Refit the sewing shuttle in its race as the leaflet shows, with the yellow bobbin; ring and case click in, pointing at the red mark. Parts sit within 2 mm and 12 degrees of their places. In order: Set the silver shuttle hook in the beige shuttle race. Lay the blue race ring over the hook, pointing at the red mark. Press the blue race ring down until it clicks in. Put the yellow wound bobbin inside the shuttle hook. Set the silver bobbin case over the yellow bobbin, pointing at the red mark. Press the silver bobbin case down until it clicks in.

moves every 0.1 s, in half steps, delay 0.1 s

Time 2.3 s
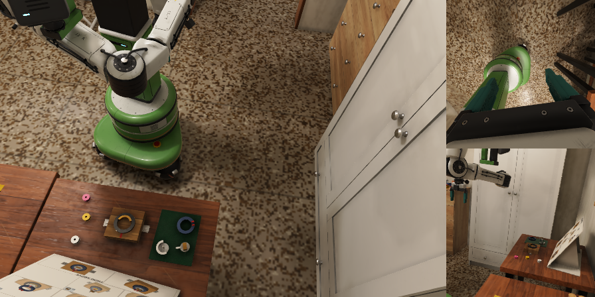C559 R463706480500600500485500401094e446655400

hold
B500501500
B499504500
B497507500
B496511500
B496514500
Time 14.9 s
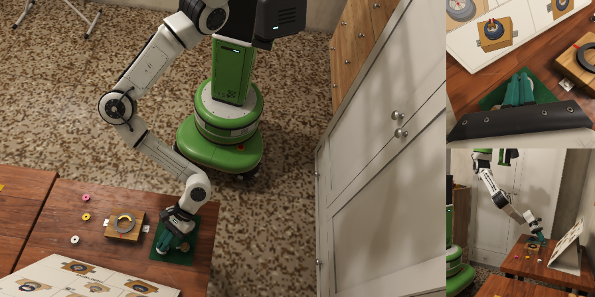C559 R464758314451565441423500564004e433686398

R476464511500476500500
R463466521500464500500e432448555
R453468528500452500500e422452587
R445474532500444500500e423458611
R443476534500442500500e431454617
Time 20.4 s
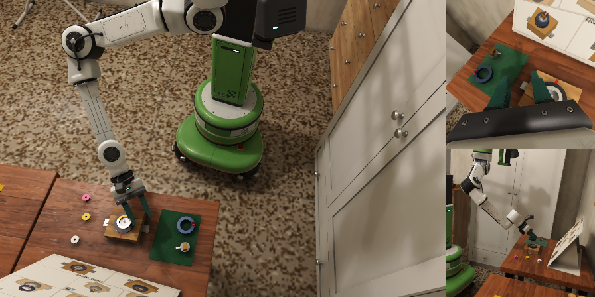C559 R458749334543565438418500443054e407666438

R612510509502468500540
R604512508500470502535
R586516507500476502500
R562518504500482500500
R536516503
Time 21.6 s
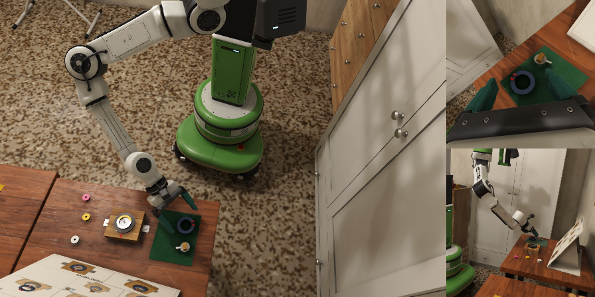C559 R482754336555566449432499426094e411670424

R504506496500500500482
R508514492
R512522490
R512528488
R508528492
R504524496
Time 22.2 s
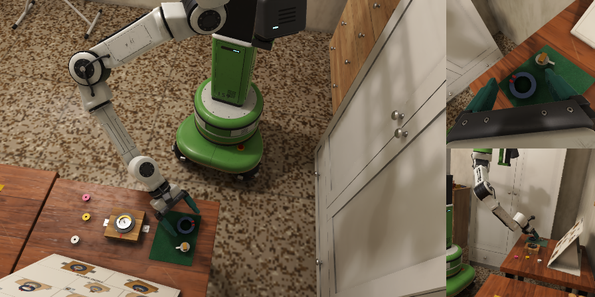C559 R484759333555566449433500426084e414675422

R502516500
R502510500
hold
R500502500
R500500500500500500460
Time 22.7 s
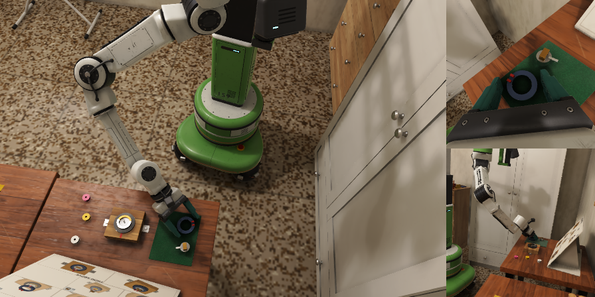C559 R484763333555566449432500426076e415678422

R500500500500500500460
R500498500500500500460
hold
R500498500500500500460
R500500500500500500460
R500500500500500500490
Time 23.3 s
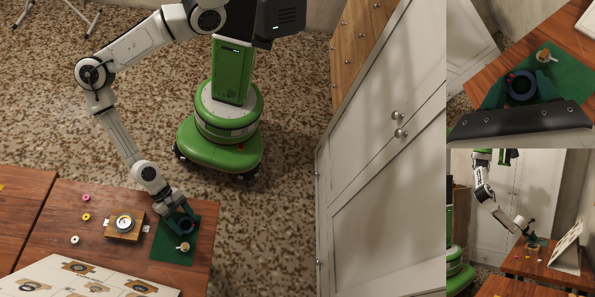C559 R484763333555566449432500426058e415678422

R500500500500500500490
R500500500500500500490
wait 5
R498492500
R496482500500504500500
R488470500500512500500
R478468499500522500500
R464470499500536500500
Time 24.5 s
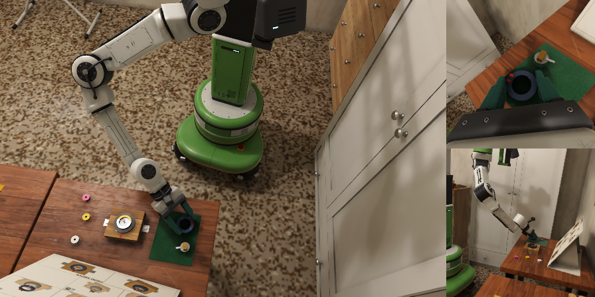C559 R482758333552566446428499431058e413673423

R454476498500548500500
R448480498500554500500e487482520
R446486498500558500500e491492518
R442488500500560500500e496498512
R442486500500558500500
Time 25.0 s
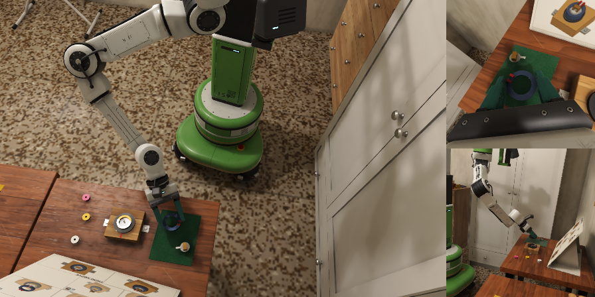C559 R468753332519566428403500475058e410668427

R442486500500558500500
R442488500500560502500
R444488500498560502500
R444486500498558500500
R444486500500558500500
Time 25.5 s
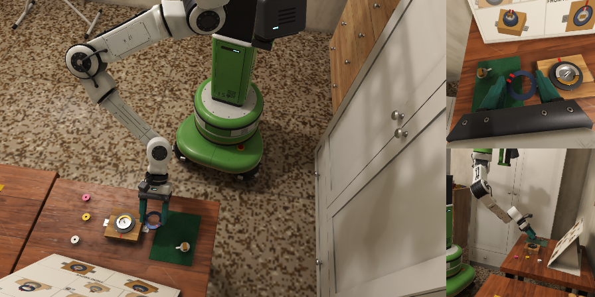C559 R454750332483566427403500523058e411673427

R444486502500560500500
R444488502500560502500
R444488502500560502500
R446488502500558500500
R450492502500554500500
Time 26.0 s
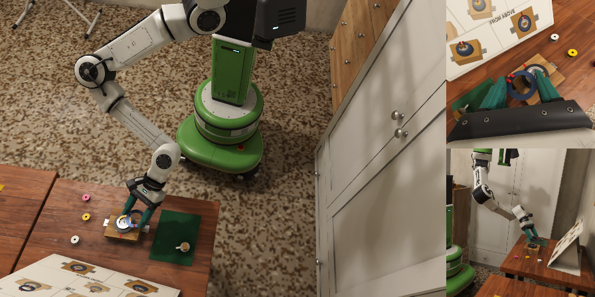C559 R438747333445566449432500573058e416681423

R460500502500544500500
R472510501500532500500
R484518499500518502500
R492522500500508502500
R498518500
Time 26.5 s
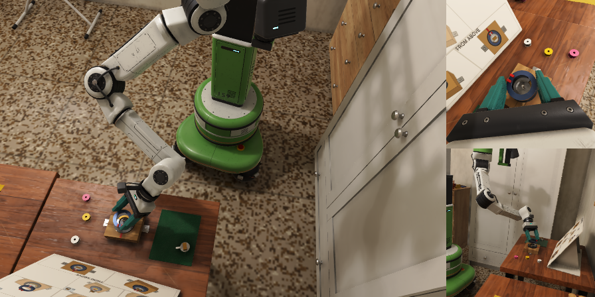C559 R431750333434566465452499588058e421687420

R500512500
hold
hold
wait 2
R500502500
R502504500
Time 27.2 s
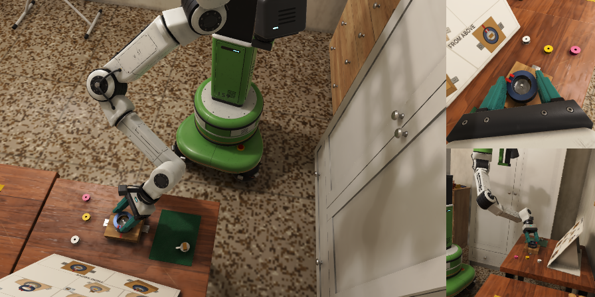C559 R431752333434566464452499588058e422688420

R502506500
R500504500
R500502502
R502502504
R502502504
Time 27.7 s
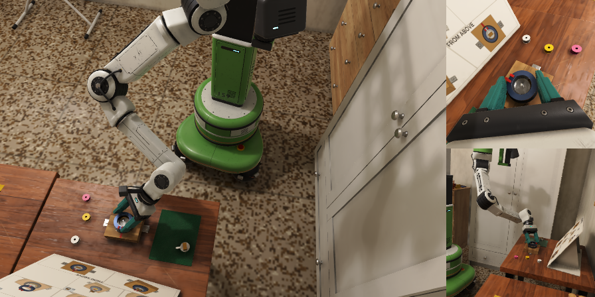C559 R431753334434566464452499588058e422689420

R500502502
R500502500
R500502496
R500502496
R500502498
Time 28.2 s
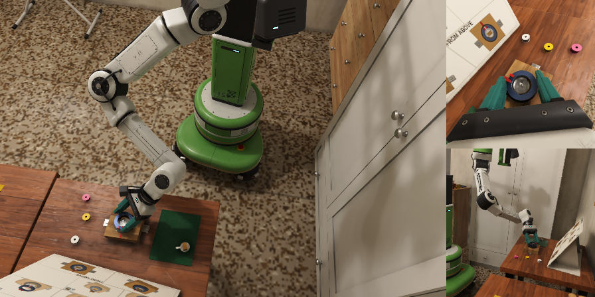C559 R431754333434566464452499588058e423689419

hold
R500500500
hold
hold
R500500500500500500510
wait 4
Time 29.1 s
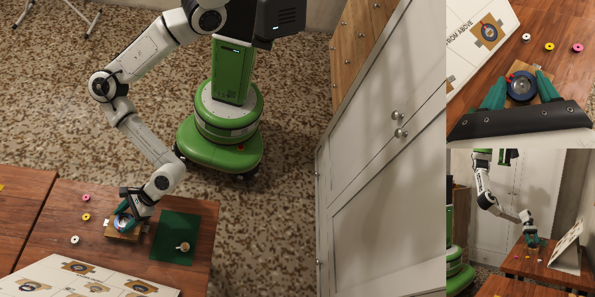C559 R431754333434566464452499588061e423689419

hold
R500488502
R502472502
R500468500498492500472
R500482498500478500500
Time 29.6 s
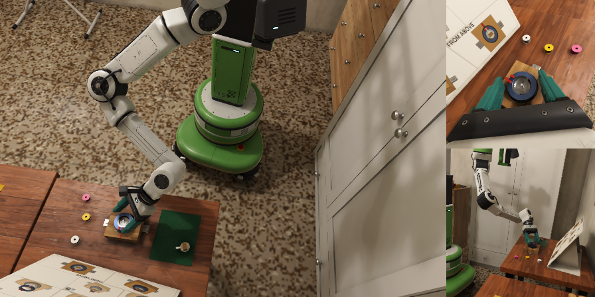C559 R431751333434566464452500588068e421687420

R500494498500468500500
R502500498500466500500
R502500498500472500500
hold
R500506500
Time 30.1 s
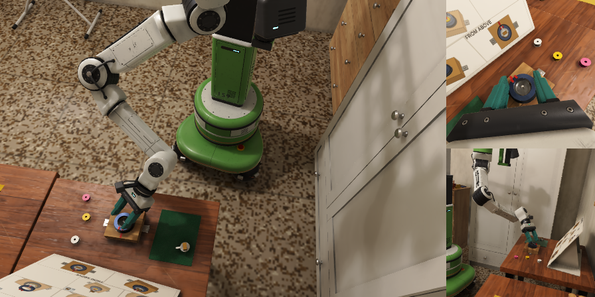C559 R431749333445566449431500573041e415681426

R498516500
R500524502
R502524502
R502522502
R502524502
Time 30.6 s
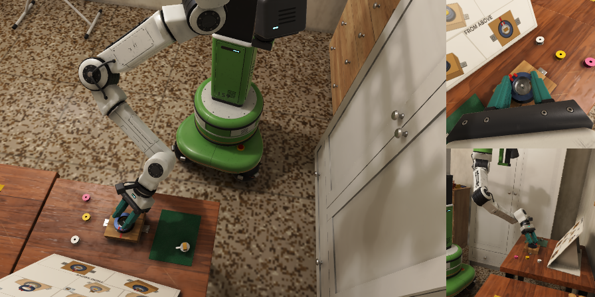C559 R431752333445565448431500573040e417683426

R502526502
hold
hold
R502504502
R500482502504500496516
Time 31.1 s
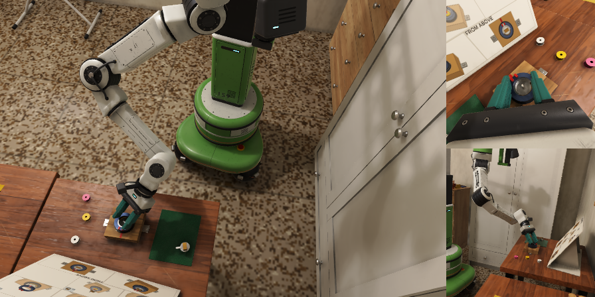C559 R431752332444564447431500573040e417683426

R490464502
R480458505502498498500
R459470512500496500500
R443484518500496500500
R425500523500494502500
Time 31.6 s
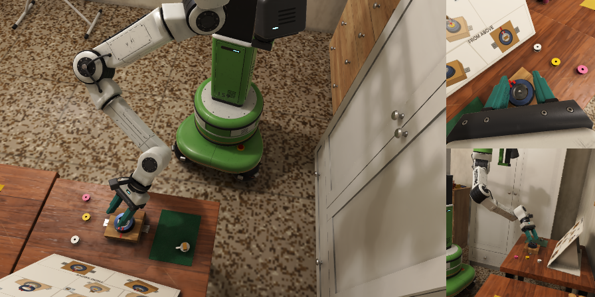C559 R424745335446566447430500571056e411676431

R417512527498494502500
R415522529498494500500
R421524525498494500500e496504560
R437524519500494502500e506524554
R457524516500496502500
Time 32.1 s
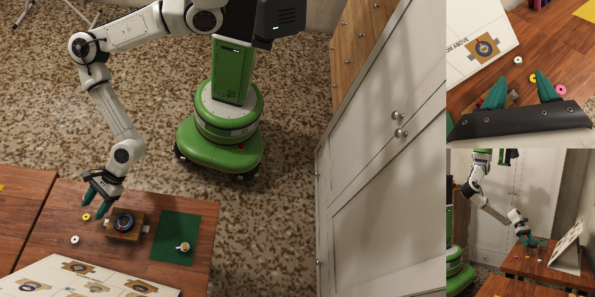C559 R403750341448564444426500567056e409675446

R478520509
R490514504
hold
R500502500
hold
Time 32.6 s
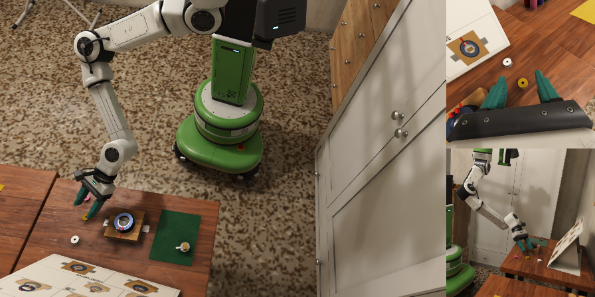C559 R400753342449564443426499567056e410677448

hold
R496506496500498500484
R492514492
R490524488
R488530488
R490530492
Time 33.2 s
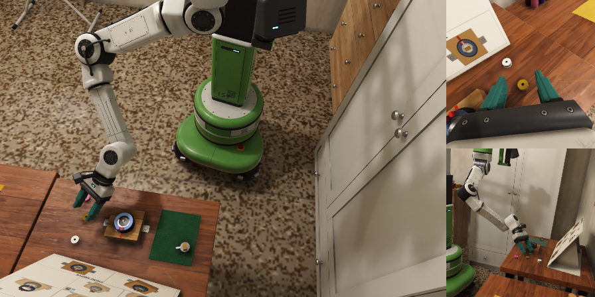C559 R398757340449564443425499566049e411680445

R494526496
R500518498
R500510500
hold
R500502500
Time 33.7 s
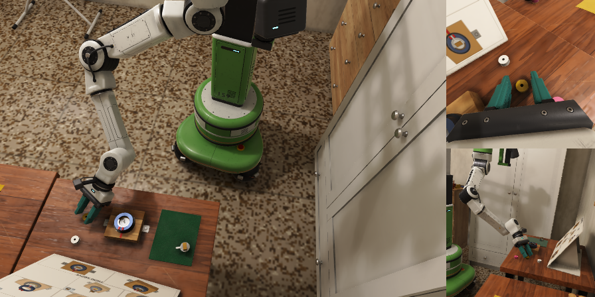C559 R397763339449564443425499566040e413682444

R500500500498500500460
hold
R500500502
hold
hold
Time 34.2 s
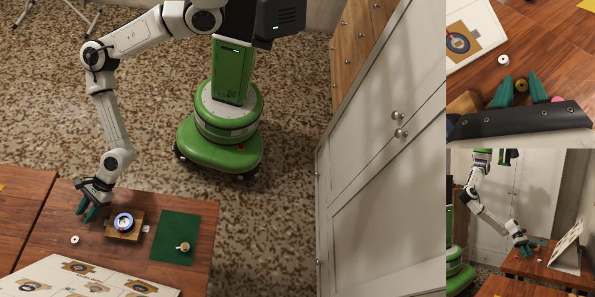C559 R397763339449564442425500566024e413683445

hold
hold
hold
R502490500
R506480498
R518468497
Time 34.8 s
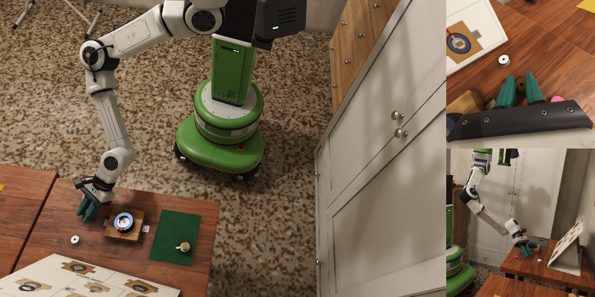C559 R398760339449564442425500566023e412682445

R536462493500498500500
R557458488500494500500
R575460485500492500500
R587462483500492500500
R589466482500492500500
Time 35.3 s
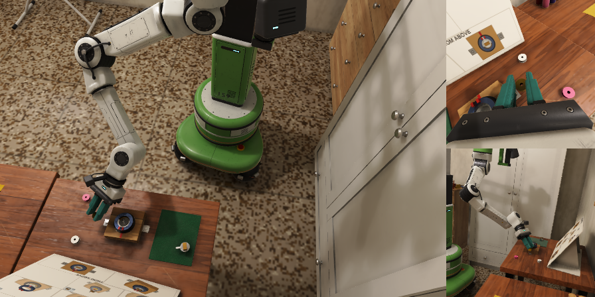C559 R414751336452564440422500562023e411678442

R585472481500492500500
R575480485500492500500
R556490490500494500500
R538500494500496500500
R520506497
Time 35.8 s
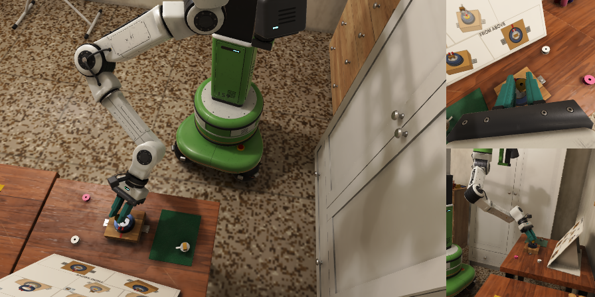C559 R431747333456564437418500557023e412680435

R506508498
hold
hold
hold
R500502502
R502506502
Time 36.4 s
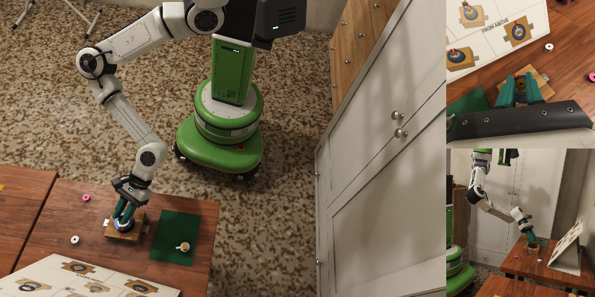C559 R432748333456564437418500557023e413680435

R502510500
R500510500
R500510502
R500512502
R500512500
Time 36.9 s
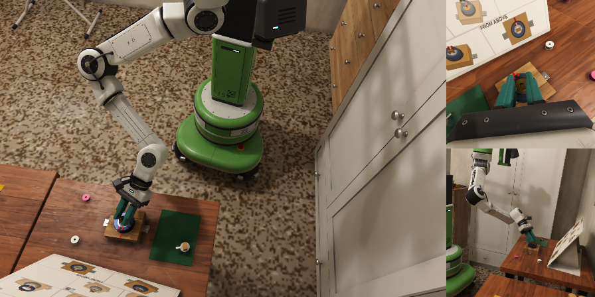C559 R432751333456564437418500557023e414682435

R500510500
hold
hold
hold
R500500500500500500513
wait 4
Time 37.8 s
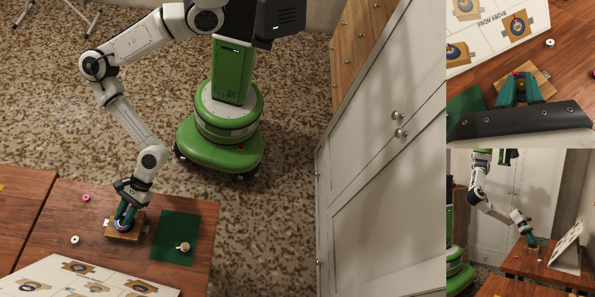C559 R432752333456564437418500557025e414683435

hold
hold
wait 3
R502490500
R506480498500502500522
R518474495500508500500
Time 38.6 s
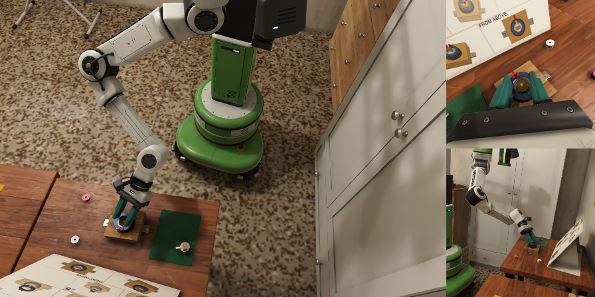C559 R432750333456564437418500558036e414682435

R535476487502516498500
R555480480502524498500
R569488477504532498500
R579494475504536496500
R583498473504538496500
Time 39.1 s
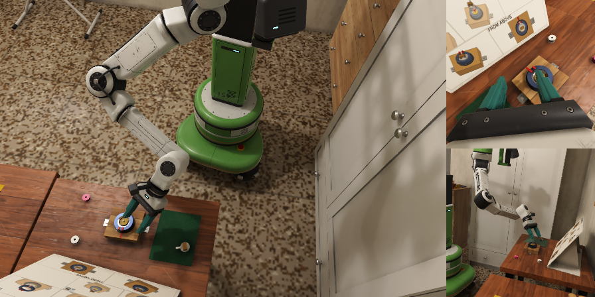C559 R447746328444566450434500575058e424691419

R585500473502538496500
R585502473502538496500
R583500475502540496500
R583502475502538496500
R581504475502536496500
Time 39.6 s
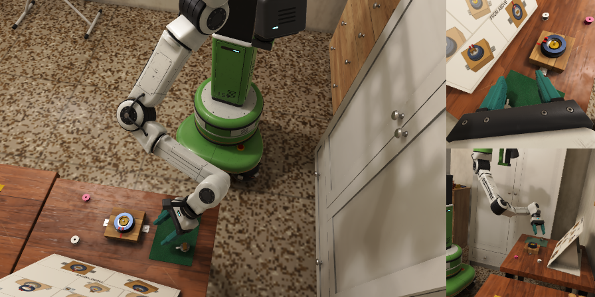C559 R469746321433570474464500593058e450701397

R577506477502534494500e575476421
R563510483500528496500e553464430
R545510486500520498500e542474454
R526514493500510498500
R510512496500504498500
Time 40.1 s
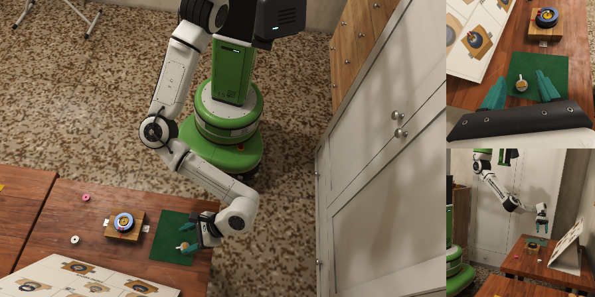C559 R484750317431572490486500599058e465697383

hold
hold
hold
R496506498500500500478
R490514498
R486524497
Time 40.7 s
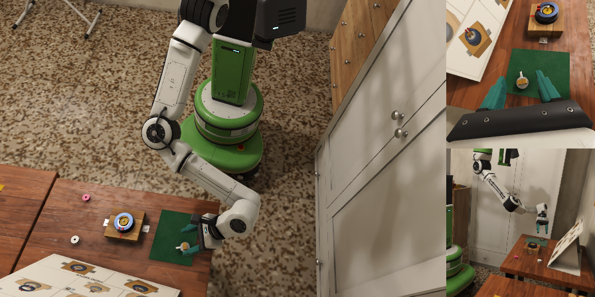C559 R483751316432572491486500599058e465698383

R484530497
R490530498
R496526500
R500516500
R500510500
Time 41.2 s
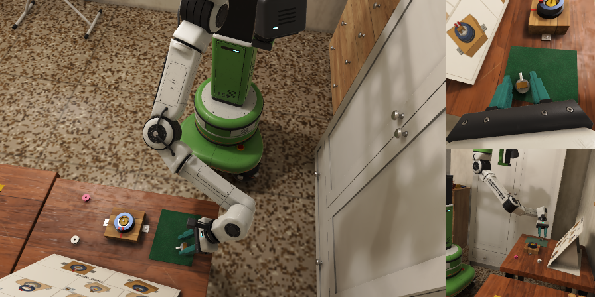C559 R481759316432572491486499599036e466699384

hold
hold
R500498500498500500464
hold
R500500500500500500500
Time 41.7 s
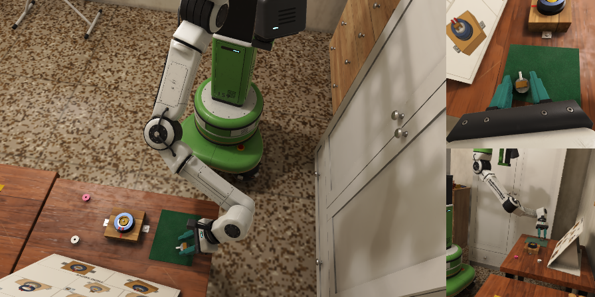C559 R481759316432572490486500599036e466699385

hold
hold
hold
hold
hold
R498490502500498500500
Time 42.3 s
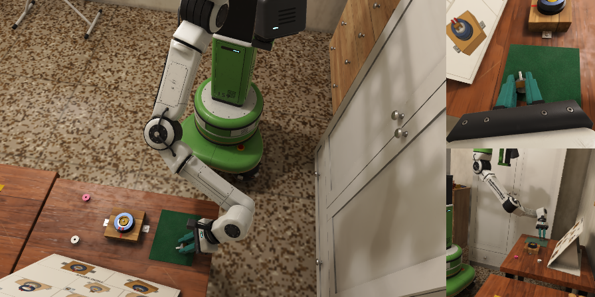C559 R481759316432572490486500599021e467699384

R494480502500496500500
R482470505500488500500
R468466509500478500500
R449466516500464500500e408482540
R437470521500452500500
